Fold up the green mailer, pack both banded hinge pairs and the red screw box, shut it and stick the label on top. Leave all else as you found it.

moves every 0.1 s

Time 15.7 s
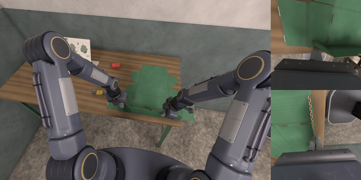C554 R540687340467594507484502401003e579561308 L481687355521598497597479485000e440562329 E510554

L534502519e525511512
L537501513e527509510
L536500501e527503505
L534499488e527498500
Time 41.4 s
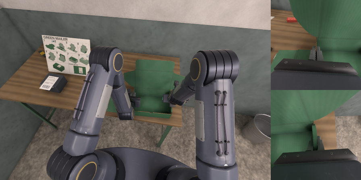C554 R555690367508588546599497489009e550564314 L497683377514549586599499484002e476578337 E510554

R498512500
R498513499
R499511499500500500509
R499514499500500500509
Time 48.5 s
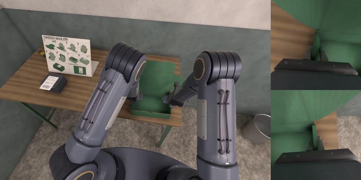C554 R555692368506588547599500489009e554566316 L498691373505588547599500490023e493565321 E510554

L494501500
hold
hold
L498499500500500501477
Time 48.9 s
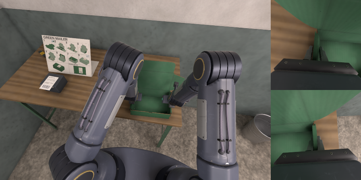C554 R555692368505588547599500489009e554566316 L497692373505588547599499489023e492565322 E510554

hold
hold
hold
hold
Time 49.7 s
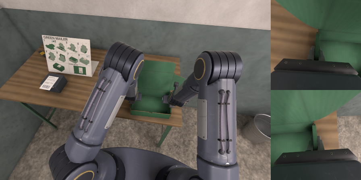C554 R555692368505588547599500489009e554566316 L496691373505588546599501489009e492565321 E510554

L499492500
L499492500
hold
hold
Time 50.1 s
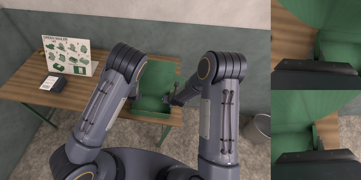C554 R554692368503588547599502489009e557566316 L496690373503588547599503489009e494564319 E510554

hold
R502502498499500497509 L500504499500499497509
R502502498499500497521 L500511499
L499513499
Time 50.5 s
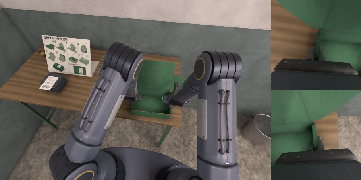C554 R555692368506588547599500489009e554566316 L496692373505588547599500489009e492565322 E510554

L499512499
L499513499
R500500498 L499514499
R500490495 L499515500
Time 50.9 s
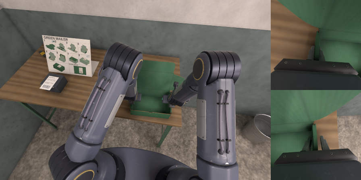C554 R554692368505588546599500489030e553566317 L496693374505589545599500490010e491567324 E510554

R500479492 L499516500
R500472492
R500470491499500502500
R500465488495500510500 L499515501
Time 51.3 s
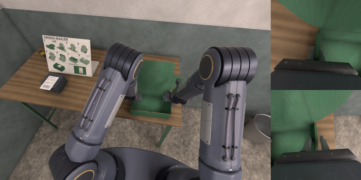C554 R554680364502589545599503489030e553557310 L496694374505590544599500490010e492567324 E510554

R503461486490499517520 L499515501504500500520
R517464484486498518500
R530470483485496514500 L499513500
R543478483483496505500 L499503498
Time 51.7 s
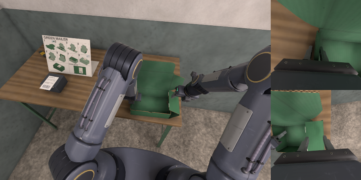C554 R563666357481594527597523490050e570548297 L496694374505590544599500490030e491567324 E510554

R549485485481497495500 L498491494
R547489486481497487500e477502510 L498480491
R543491486483498483500 L498470489503502500527
R525494491489499488500 L499463487499511503500
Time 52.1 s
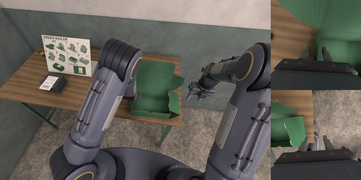C554 R582662351498600502599503490050e564548297 L495684369506589545599500487051e490560317 E510554

R510497497 L500458487496520506500
R502500499499500498500 L502467496495524507500
L499479507495525507500
L481487513494525507500
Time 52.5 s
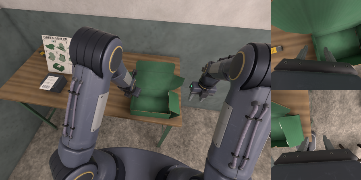C554 R583662351500600500599500490050e562548299 L495672369511593536588508453057e479549311 E510554

L462489511494525507500
L451492510494525506500
L451497510495525506500
L449501512495526507500
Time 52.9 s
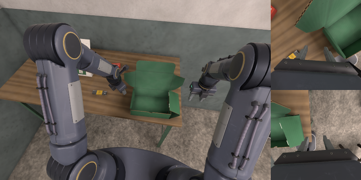C554 R583662351500600500599500490050e563548299 L475669374513597523564510423057e454549317 E510554

L451505513494526507500
L452509514494525507500
L453511514494525507500
L454511514495525507500
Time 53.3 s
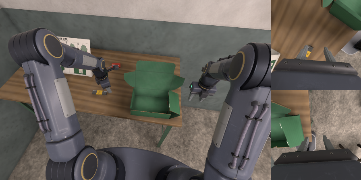C554 R583662351500600500599500490050e563548299 L455673380509599510530507405057e438556322 E510554

L453511515495525507500
L453511515495525507500
L457510513495523507500
L473507508497515505500
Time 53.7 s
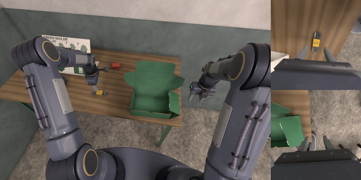C554 R583662351500600500599500490050e563548298 L436678386501600500495500400057e429566327 E510554

L491502502
hold
hold
L501499500500500500500
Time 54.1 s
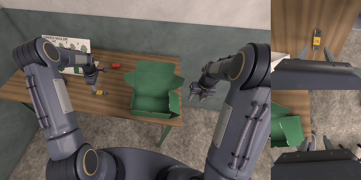C554 R583662351500600500599500490050e563548299 L435678386500600500493500400057e429567328 E510554

hold
L501499499
R501499498
hold
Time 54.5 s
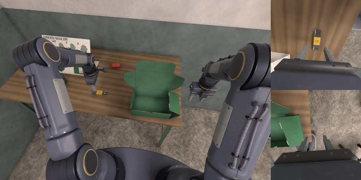C554 R583662351500600500599500490050e563548298 L435678387500600500493500400057e429567328 E510554

hold
R500500499
hold
R496500500504500500540 L507498497505495498488
R490501502511500499540 L519497492512487495500
R486501502516500498540 L528495488517482492500
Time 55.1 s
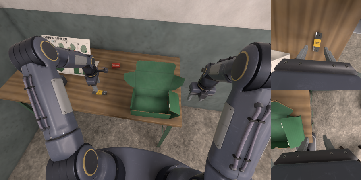C554 R581662351501600507599500490058e563547296 L439678385503600508502508400057e429563325 E510554

R485501503518501498540 L530494487519480490500
R485502504517501498529 L531494487518480488500
R485502504517500498500 L532495488517479487500
R485501504517500498500 L533495488515479486500
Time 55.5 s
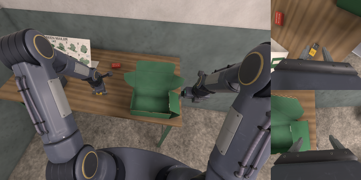C554 R575663354504595532599500489101e562543291 L452676380512592536535531411045e434555320 E510554

R485501504517500498500 L536493487513479485500
R485502504517500499500 L537492485510477484500
R486502504517501499500 L538492485507477484500e525495500
R486501504513501504500 L538491485503477485500e527495499
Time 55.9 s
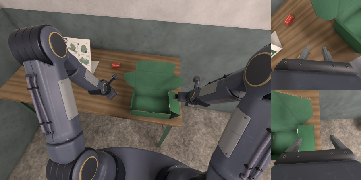C554 R568664356506584554599500488102e564543291 L467673375516582555568531433045e444551319 E510554

R486501503507500511500 L540491484499475485500e532493495
R489501503502500516500 L540492485495475487500
R489502504501499517500 L540495484492475488500
R489503505501499517500 L538501485490474489500
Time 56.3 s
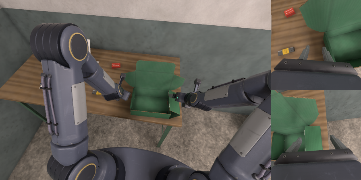C554 R563665357493581559598517488102e582548290 L482670369513582556590515458045e461548315 E510554

R490505505501499518500 L535511485488474491500
R491506505501500518500 L527523495490480494500
R493508505501500518500 L516537511495490497500
R494512507502499514500 L504543521
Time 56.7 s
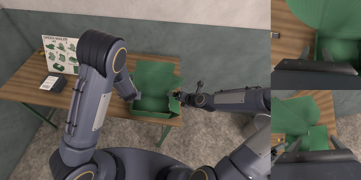C554 R559668360470574560589545489102e603560289 L495679368505588547599500489045e481554317 E510554

R494521506 L500539520
R494526505 L500525512500501500460
R494528504500500500500 L499511505500500500460
R497521502 L500501501500500500460
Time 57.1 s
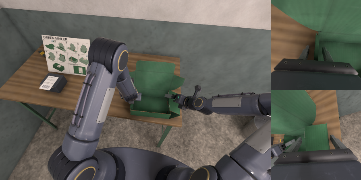C554 R557678362465572560586550490102e611573294 L496691374505588547599500489044e481564326 E510554

R498510500 L499499499
R496499500500500498493 L499499499500500500470
R489491501499500496500
R485489502499500494484
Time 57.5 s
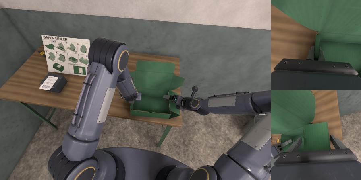C554 R555680363467573560587548490096e607572297 L496691374505588546599500489009e481564326 E510554

R486491503499500492500
R489494503499500491488
R490497502499500489500
R490499502499500488490
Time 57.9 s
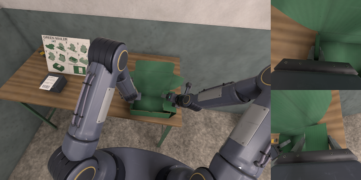C554 R551677364475577559592538490080e588562303 L495691374505588546599500489009e481564326 E510554

R490499502499500490490
R493504504497500489490
R499513506494500487490
R504520507492500487490
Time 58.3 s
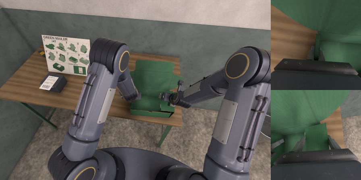C554 R548680366492583555598516490077e566558308 L495691374504588547600501490009e482564326 E510554

R506524505492500489500 L502500497500502499500
R507525503494502491490
R509526500497503492490
R512523498498503495490
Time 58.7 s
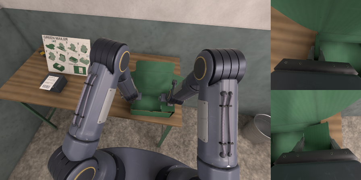C554 R550688368502588548600503491077e551562314 L496691374505588547600500490009e483565326 E510554

R515515497
R516510496
R514508497499503498500 L497499498
R512507497
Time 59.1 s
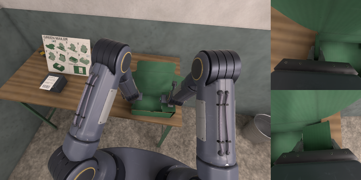C554 R551690368502588548600502491076e551564315 L497691374505588547599500490009e484565326 E510554

R512504497
R513501497
R513498498
R511497498
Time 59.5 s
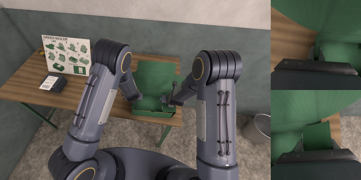C554 R551689367503588548600502491076e551563314 L498691374505588546599500489009e483564325 E510554

hold
hold
hold
hold
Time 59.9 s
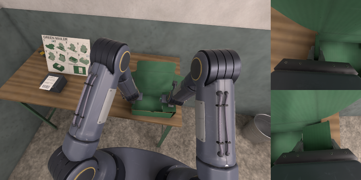C554 R551689367504588547600501491075e550563313 L498691373506589546599499489009e483564326 E510554

R506500499499502499527
R503500499
R503500499
R504499499500502500500
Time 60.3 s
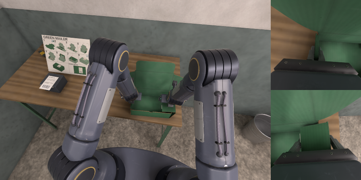C554 R552688367505588547599500490097e549563313 L496691374505588547599500489009e482564326 E510554

R500493497502502508500
R497485495505502516500
R497480495507502519500
R496478496508501520500
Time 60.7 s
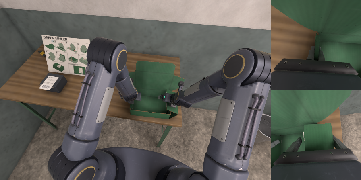C554 R550682365487584553597523488103e570561310 L496691374506588546599500488009e480564327 E510554

R495478497508501520500
R495479497507501520500
R494482499505500518500
R494486502503500515487
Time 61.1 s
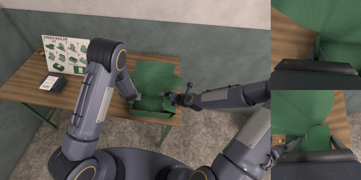C554 R548674365467573560587548490103e599567300 L496691374506588546599500489009e480564327 E510554

R493492503502500509500
R494498502501499503460
R501504500500499498460
R508507499500500496465
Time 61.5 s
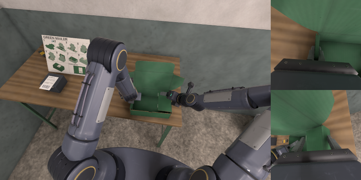C554 R548675366464571560585551490072e604570298 L496691374506588546599500489009e480564327 E510554

R507505499
R502502499
hold
hold
hold
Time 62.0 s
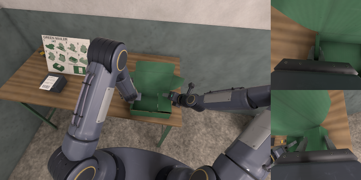C554 R549676366465572561586550490059e604571299 L496691374505588546599500489009e480564327 E510554

hold
hold
R499499499
R498499499
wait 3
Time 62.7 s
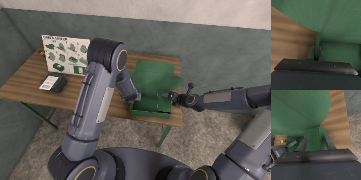C554 R549676366465572561586550490059e604570299 L496691374506588546599500489009e480564327 E510554

R497499500499500490500e468481512
R496498500498500480500e435465520
R495498501498500477500e425467519
R497506502496500481500e434482517
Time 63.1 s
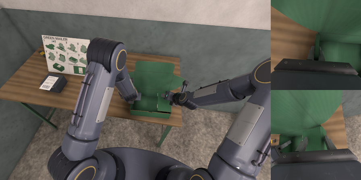C554 R548676366479578559594533490059e583560305 L496691374506588546599499489009e480565327 E510554

R500514502494500486493
R502518502494499488500
R503520502493499490481
R504519501493500491500
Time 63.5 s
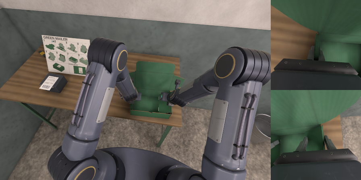C554 R549683367497586551599510489054e562560311 L496691374505588547599500489009e481565327 E510554

R505519500495500492472
R503520499497499494500
R501520498498499497493
R504512498
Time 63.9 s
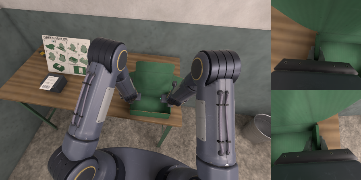C554 R552690367506588547599500489024e551565315 L495692374505588547599500489009e481565327 E510554

R505504498500500500490
R504501498500500500478
hold
hold
